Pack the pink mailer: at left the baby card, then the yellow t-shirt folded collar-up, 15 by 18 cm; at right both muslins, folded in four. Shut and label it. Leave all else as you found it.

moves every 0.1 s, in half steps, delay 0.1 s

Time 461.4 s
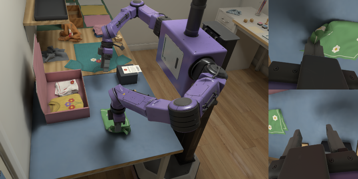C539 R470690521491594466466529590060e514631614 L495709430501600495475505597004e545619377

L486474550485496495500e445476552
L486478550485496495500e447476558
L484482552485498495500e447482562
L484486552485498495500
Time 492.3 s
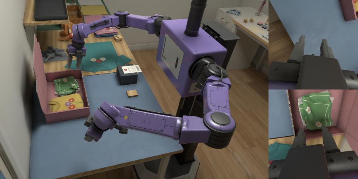C539 R427686517475596487414472457041e491640591 L470678394464587533530478593039e573626363

R501496496498508502500
R502498498
hold
hold
hold
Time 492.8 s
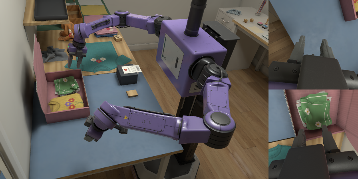C539 R427685517473596488413470460041e491640591 L470678394464587533530478593039e573626363

R498500500500504500500
R498498500502508498500
R498498502502514498500
R496498503501520496504e494502489
R497498505503528495500
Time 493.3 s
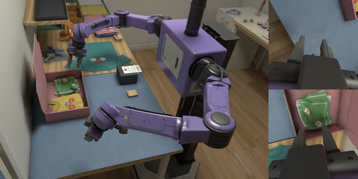C539 R427685517474596490411472465042e491640590 L470678394464587533530478593039e573626363

R495498503503532493500
R495496503503536493500
R495496503502540491505
R493494506502544491500
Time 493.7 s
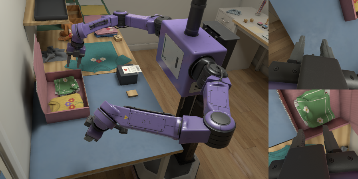C539 R426684518476597496404476484050e488638587 L470678394464587533530478593039e573625363

R495494505502544491503e487490478
R493496506500544492500
R495496503498544492500
R493496504498542492500
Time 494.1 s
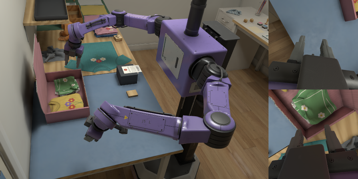C539 R425684519481598503402481511053e486636583 L470678394464587533530478593039e573625363

R495496503496540493505e493496485
R493496504495538495500
R495498503495538495500
R493496504493540495500
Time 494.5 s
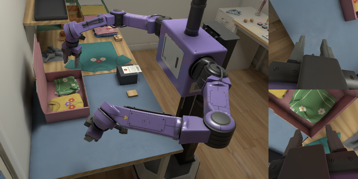C539 R424683519486599504407486535058e485635581 L470678394464587533530478593039e573625363

R491496506493542495505
R491496506491544496500
R489496508491544496503e497496496
R491496508493544493500e499502496
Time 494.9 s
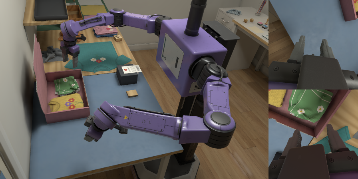C539 R422682520490599503420491559066e484634580 L470678394464587533530478593039e573625363

R489496508493542495500e497498495
R491496506493540495500e500496498
R491498506493536497504
R493496506493532497500
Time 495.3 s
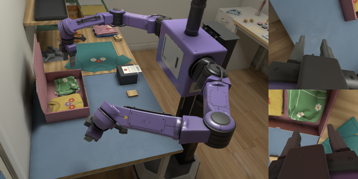C539 R420682521494600500438496578070e484633579 L470678394464587533530478593039e573625363

R493496506495526497500
R495498503495520497500
R496500503498514498500
R498500500
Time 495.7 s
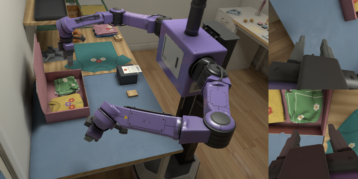C539 R419681522496600498451500587070e484632579 L470678394464587533530478593039e573625363

hold
hold
hold
R496498503497500505500 L493498507499498504504
R489496506494498509504 L483498516496494509512
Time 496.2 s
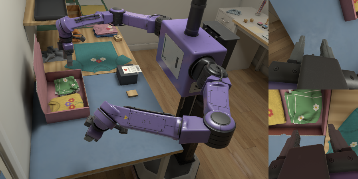C539 R419681522495600498452500588070e484632579 L470678394464587533530478593039e573625363

R480494510489498517500 L467496529491488516500
R471492516486496523505 L454492542488484521509e482502504
R463492518482496530500e523516544 L441490553485480528500e469498508
R457490521481496535503e528520549 L435490560484480530508e458496513
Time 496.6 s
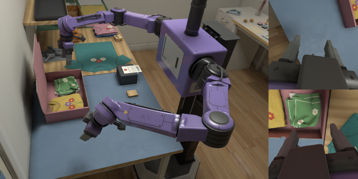C539 R415680524485598491451500587078e487633585 L464677399453585525525486596060e570625364

R457490521479496537500 L431492563484480532500
R457488519479496537500 L429490563488482529505
R458490517480496533500 L433492561491486526500
R460494514482496530504 L434494558495488524505
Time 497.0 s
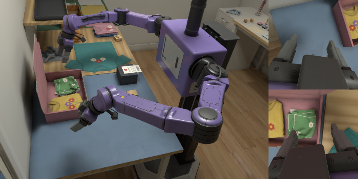C539 R407679528464591478449500586081e492636593 L452675410436576511514498599073e560624368

R460496512482496530500 L432498557499490523500e437510531
R458496513480496531500 L426500558500492520504e434516536
R456496513480494531500 L423502561500492520500e429522543
R456494513478494531503 L419502562500492520504
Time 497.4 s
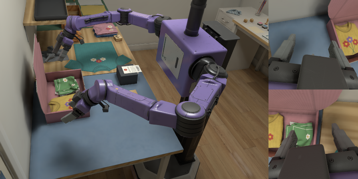C539 R400678530449579467446500584085e496638598 L439675421426567506509500600082e548625374

R458496513480496531500 L421504561502492518500
R459496510479496529500 L426504556502494518503
R465494509483496526500 L433502551501494516500
R469494508486496523500 L443504540501494514500
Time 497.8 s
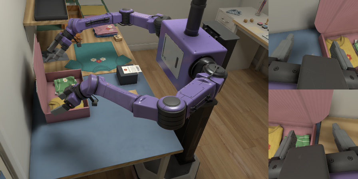C539 R392677532437564456444501583088e499641600 L425676432419559504505500600089e537629384

R479496506489498517500 L457502531502496510500
R484498503492498512500 L471502520
R492498502 L484500509
hold
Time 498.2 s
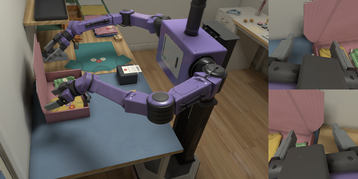C539 R388676533432555452442500582088e499642601 L418676437416554502503500600089e532631389

hold
hold
hold
R494502493500496500500 L492502502500504500500
R489504486500492500500e489514484 L482504502500508500500
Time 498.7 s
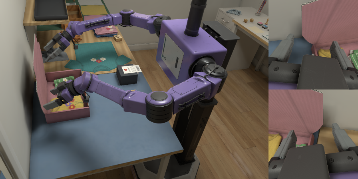C539 R388676533431554451442500582088e499642600 L417676437416554502503500600089e532631390

R481506475500486500500 L470506502500512500500
R474508473500484500500 L464508503500516500500
R471506469498484500500 L460504506500516502500
R472504471500486500500 L462504506500516502500
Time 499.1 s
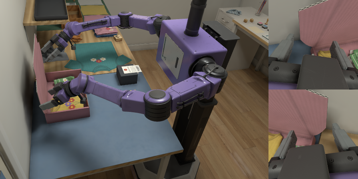C539 R384678529436554446435500576088e495645595 L412677438417554509511500599089e529631393

R474502473500488500500 L463500508500512502500
R476500472500490500500 L467500507500510500500e480504531
R483500477500492500500 L473500510500508500500e485510526
R491500484 L484502509e488510519
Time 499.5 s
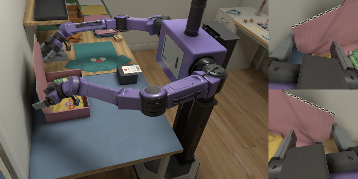C539 R380678524440554441430500571088e490647587 L406678439417554515518500598089e526631398

R498500492500506500500 L493500507500496500500e494504511
R505500495500514500496 L504500507500486500495e494496509
R510498500500522500500 L509498504500476500500e495500507
R513498503500528500497 L511498504500472500496
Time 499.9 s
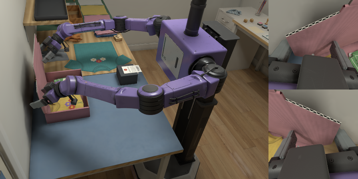C539 R379678523438554443433500574084e490645588 L404678441417554512514500599085e525631400

R513498502500530500500 L511498504500470500500
R512498498500528500496 L510498508500472502497
R512498498500526500500 L510498508500472502500
R513500495500524500496e505506505 L508500511500474500496
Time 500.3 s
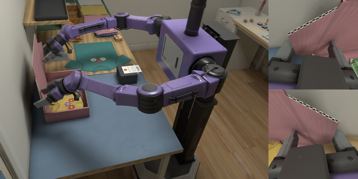C539 R381678524429555456447500585079e492643592 L406678440416554497496500600079e524632402

R511498496500524500500e502506502 L508500511500476500500
R511498492498524502500e502508500 L507500513500478500500
R509498492498520502500e500504498 L506500511500482500500
R507498493500514502500e499506496 L504498509502486500500
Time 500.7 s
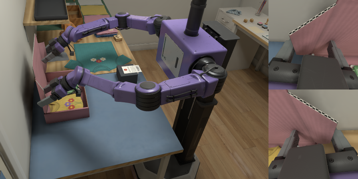C539 R383678524423554467461500592076e493644592 L408678441417554484481500598076e522633406

hold
R503498493500502500500 L501498506500496500497
L501500506500500500497
R503498495500500500497
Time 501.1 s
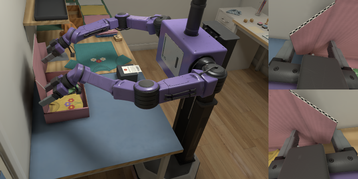C539 R383678524421554471465500594076e493644592 L408678442418554480476500597074e522633407

hold
hold
hold
hold
R507500493 L504498507
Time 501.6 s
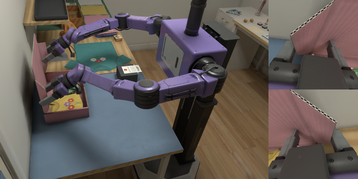C539 R383678524421554471466500594073e493644592 L408678442418554480476500597074e522633407

R511500492 L504500511
R518500488 L509500516
R522500487 L511500522
R524500487 L513500524
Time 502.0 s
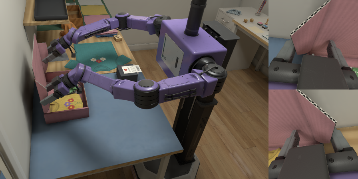C539 R385678523421554471466500594073e493644593 L409678444418554480476500597074e522632407

R522500487 L511498524
R520500486500498500500 L509498523
R519500484 L507498525
R517500484 L507498523500502500500
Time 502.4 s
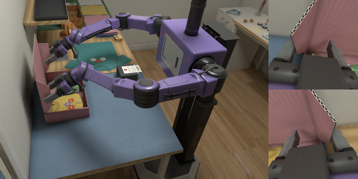C539 R389678521421554470465500594073e494644594 L411678447418554480476500597074e522632408

R517498484500498500500 L507498523
R517498482 L507498523
R517498482500496500500 L505498524500502500500
R517500482 L505498524500504500500
